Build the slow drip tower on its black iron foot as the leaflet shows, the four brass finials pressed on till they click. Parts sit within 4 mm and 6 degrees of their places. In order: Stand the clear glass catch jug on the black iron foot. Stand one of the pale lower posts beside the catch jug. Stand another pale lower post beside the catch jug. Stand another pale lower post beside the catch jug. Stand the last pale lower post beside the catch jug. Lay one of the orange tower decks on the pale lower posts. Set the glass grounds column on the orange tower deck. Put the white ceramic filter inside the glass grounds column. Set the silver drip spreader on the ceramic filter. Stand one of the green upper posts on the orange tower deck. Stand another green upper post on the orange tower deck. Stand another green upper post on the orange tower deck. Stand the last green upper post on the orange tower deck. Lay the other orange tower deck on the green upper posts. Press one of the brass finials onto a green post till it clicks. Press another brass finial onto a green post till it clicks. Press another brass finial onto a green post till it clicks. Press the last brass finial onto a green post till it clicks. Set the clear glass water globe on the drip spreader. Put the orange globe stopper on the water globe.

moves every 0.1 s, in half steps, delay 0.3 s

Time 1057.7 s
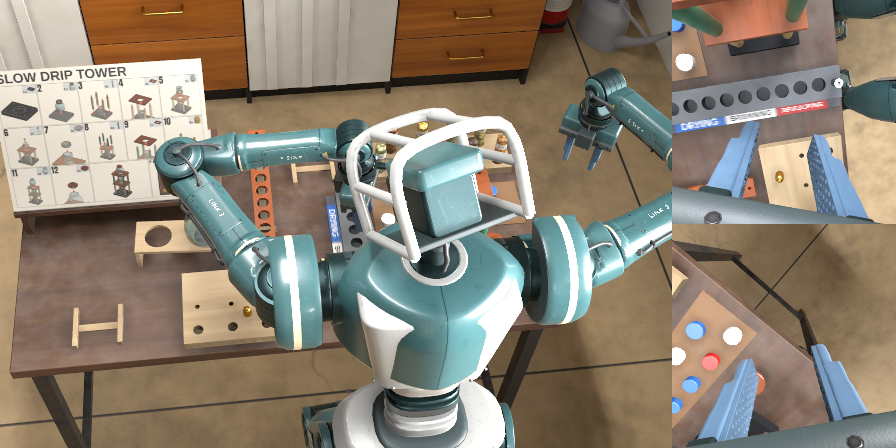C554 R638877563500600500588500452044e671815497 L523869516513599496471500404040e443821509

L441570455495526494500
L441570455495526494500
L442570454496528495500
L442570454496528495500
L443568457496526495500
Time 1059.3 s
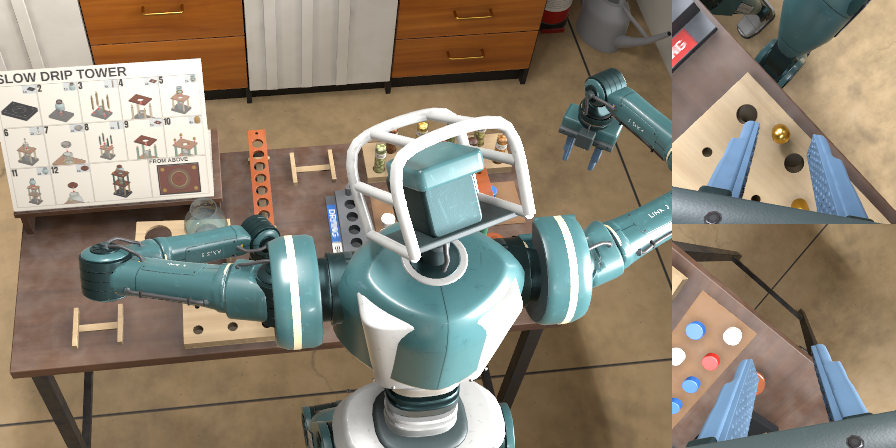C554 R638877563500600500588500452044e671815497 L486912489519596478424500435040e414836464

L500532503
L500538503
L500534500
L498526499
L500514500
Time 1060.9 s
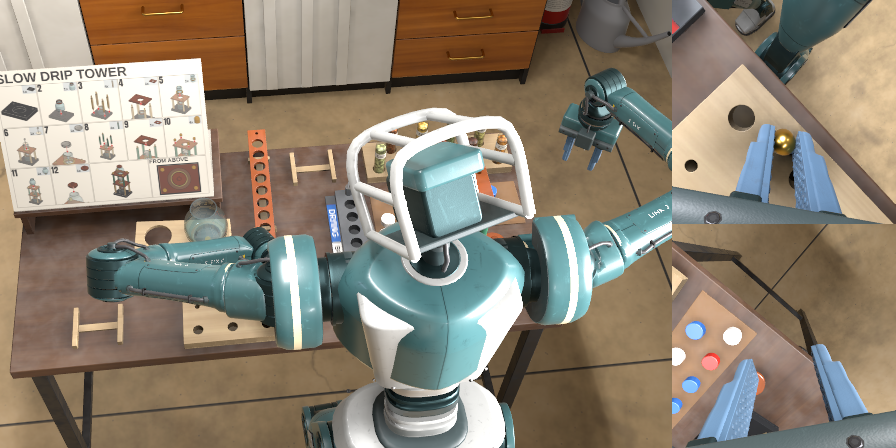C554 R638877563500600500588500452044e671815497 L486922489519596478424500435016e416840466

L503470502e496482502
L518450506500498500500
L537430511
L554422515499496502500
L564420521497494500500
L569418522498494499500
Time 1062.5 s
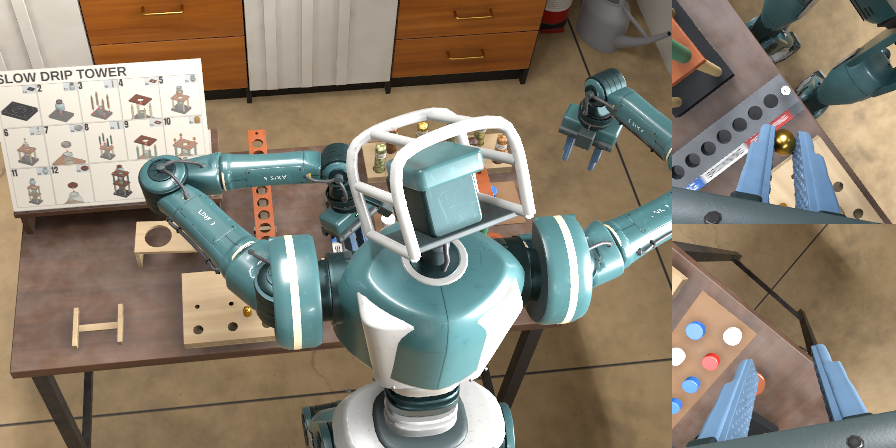C554 R638877563500600500588500452044e671815497 L526868501521596480433500426016e442823508

L572424521500494500500e571442531
L581438526501494498500
L591458532501492498500
L599488532501492498500
L600514530501494498500
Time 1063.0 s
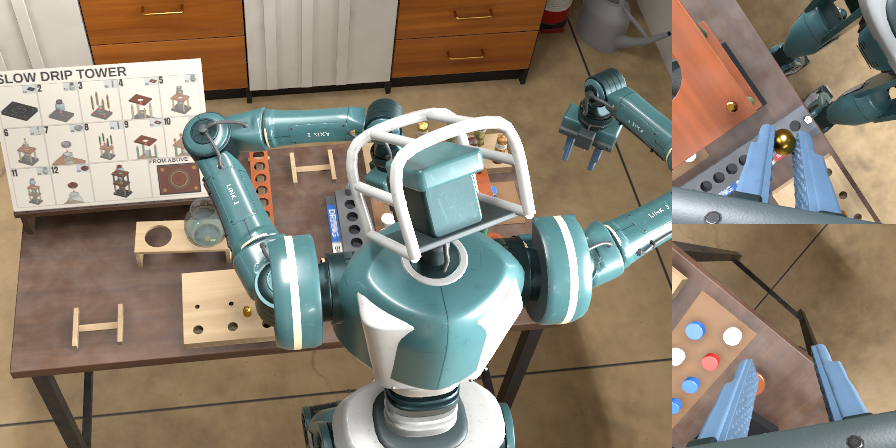C554 R638877563500600500588500452044e671815497 L544847506522596481437499422016e458811517

L593528530501494498500
L581532526501494498500
L558526519501496498500
L535516514
L514508508
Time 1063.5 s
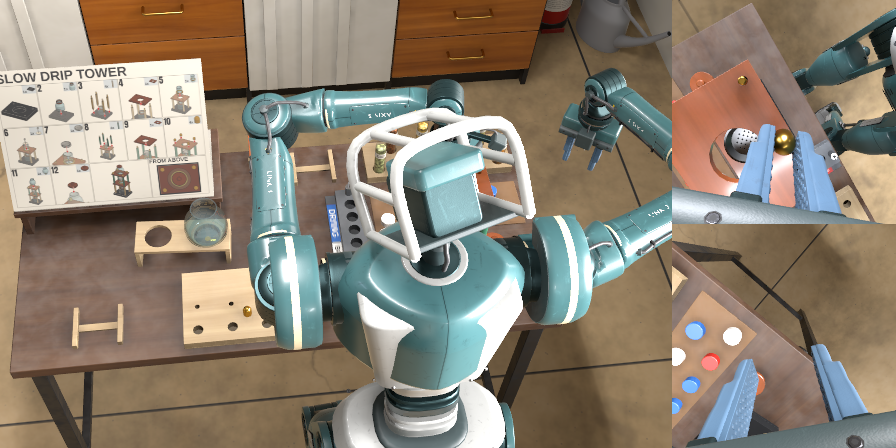C554 R638877563500600500588500452044e671815497 L572846515524596483442500418016e487807523

L503504502
hold
hold
L510500500
L518502499
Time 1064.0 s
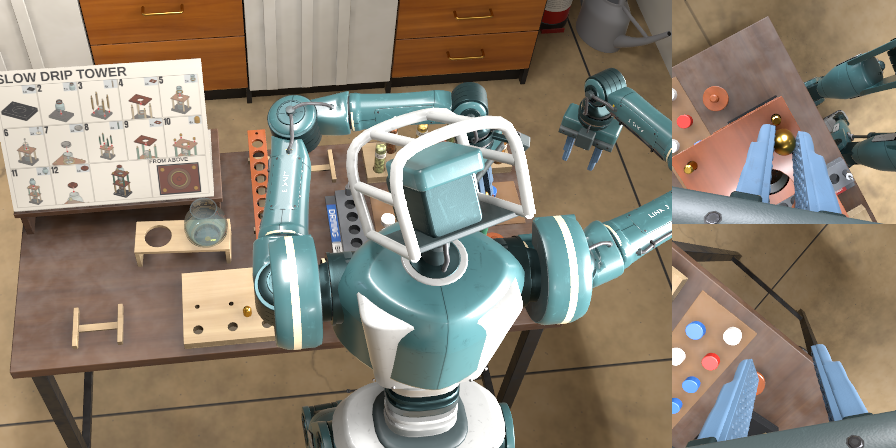C554 R638877563500600500588500452044e671815497 L579849517524596484443500418016e491808523

L517508500
L512512501502500501500
hold
hold
L500500500
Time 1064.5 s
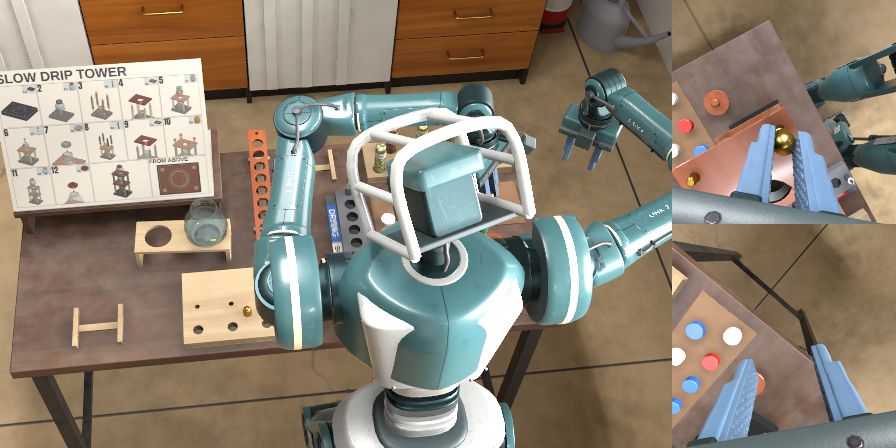C554 R638877563500600500588500452044e671815497 L582850517524596484443500418016e495809523

hold
L500502500
L500506500
L500508500
L500510500
L500514500
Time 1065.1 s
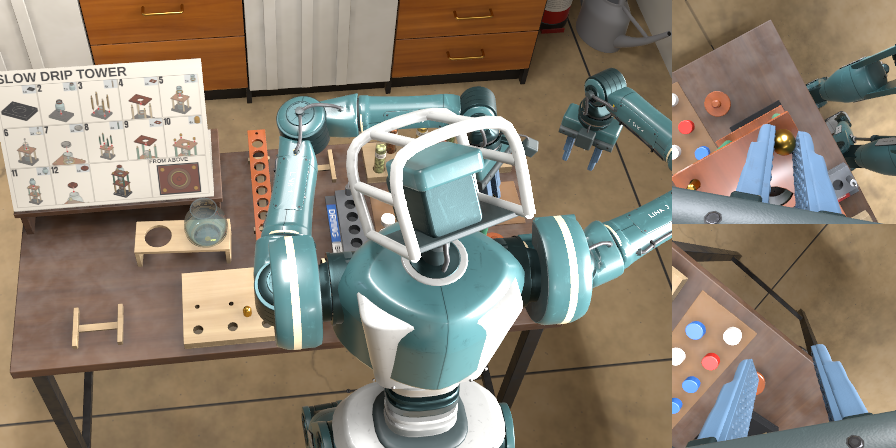C554 R638877563500600500588500452044e671815497 L583851517524596484443501418016e495809523

L500514500
L500512500
hold
hold
hold
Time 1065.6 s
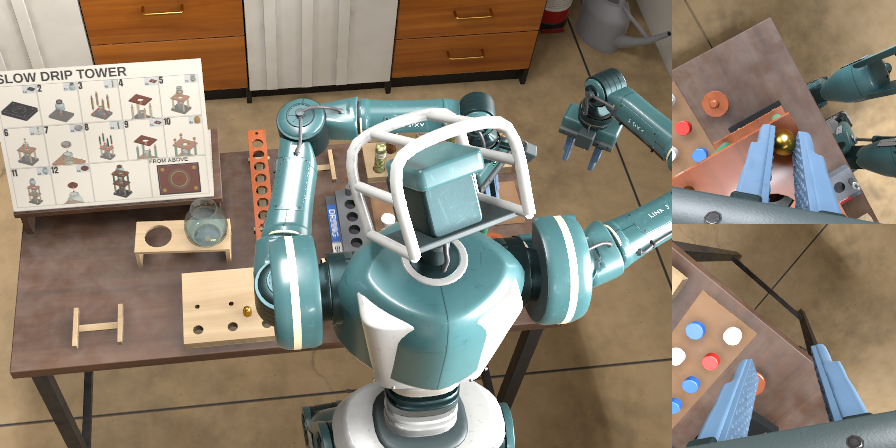C554 R638877563500600500588500452044e671815497 L583854517524596484443500418016e495810523

L500508500
L500514500
L500520500
L500524500
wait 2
L497516500
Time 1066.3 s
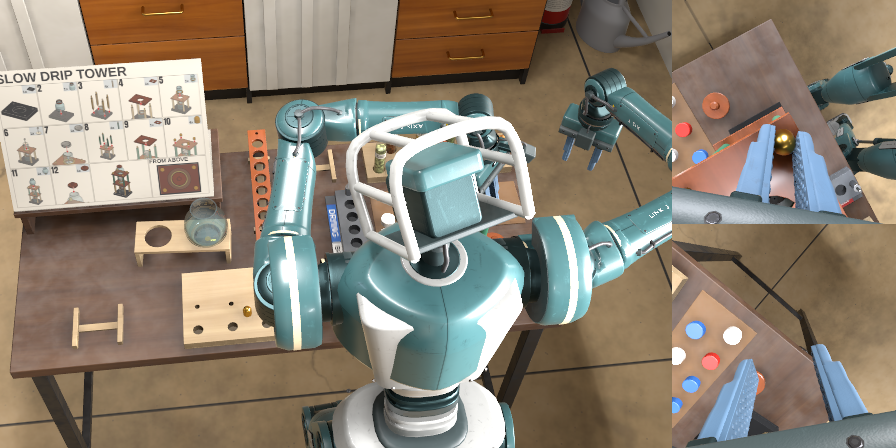C554 R638876563500600500588500452044e671815497 L583855517525596484443501418016e495811523

L497508500
L500500500
L500494500
L500492500
hold
hold
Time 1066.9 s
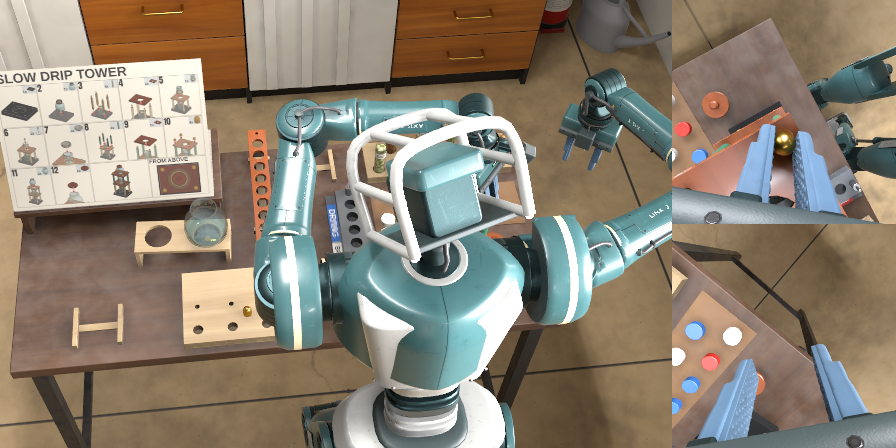C554 R638877563500600500588500452044e671815497 L583855517524596484443501418016e495811523

hold
L500504500
L500508500500500500517
hold
hold
hold
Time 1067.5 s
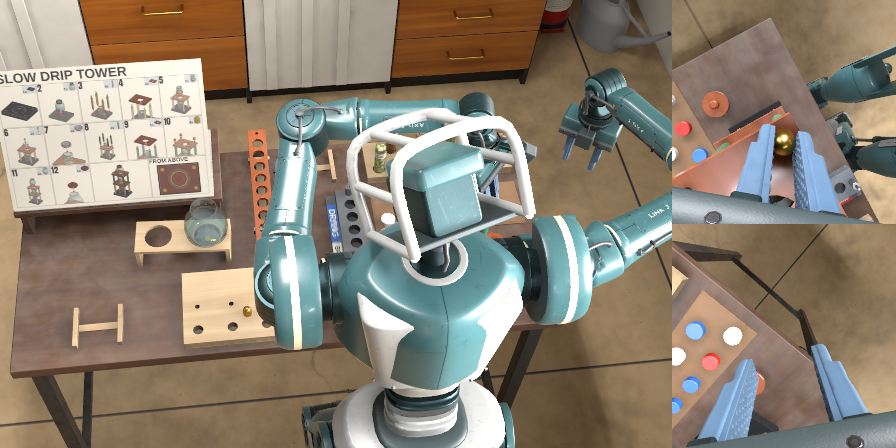C554 R638877563500600500588500452044e671815497 L583855517524596484443501418017e495811523

hold
hold
L500488500
L500470500
L498444499500498500500
L490428500502494501507
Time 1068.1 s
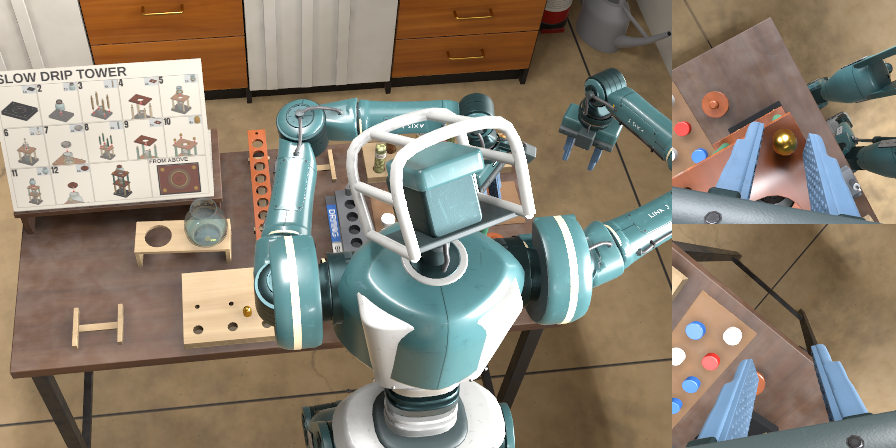C554 R638877563500600500588500452044e671815497 L583854517524596484443500418033e495811523

L453446502500488503500
L413476502500484503500
L393494502500482503500e397492490
L390500500500482503500
L391502498502482504500
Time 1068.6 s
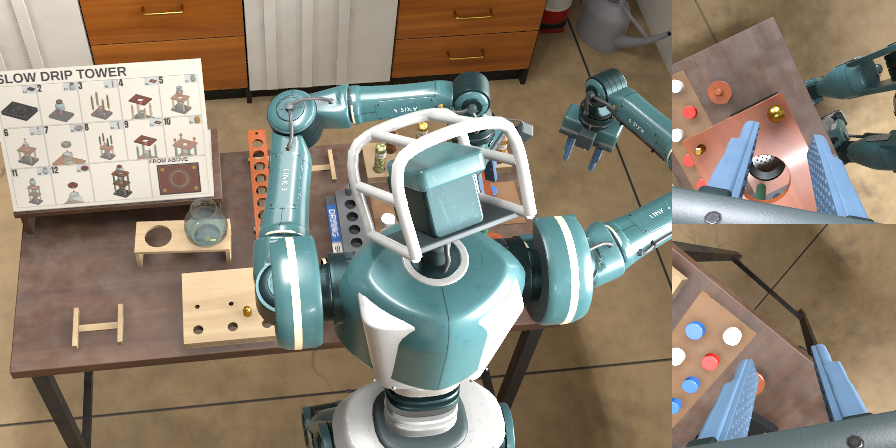C554 R638877563500600500588500452044e671815497 L573841517524596487450501413040e486804522

L393506499501482506500
L394516500499482504500
L396528502499482504500
L404546500501482506500
L413562499501482506500
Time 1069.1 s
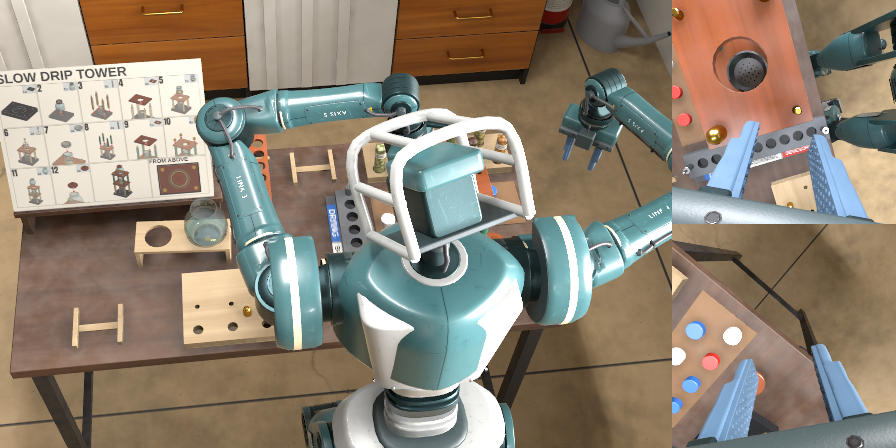C554 R638877563500600500588500452044e671815497 L546841518523597492465501406040e462804517

L424576501499482504500e431538453
L434586501500482503500e441538453
L437588500500484503500
L437588500499484504500
L437588500499482504500
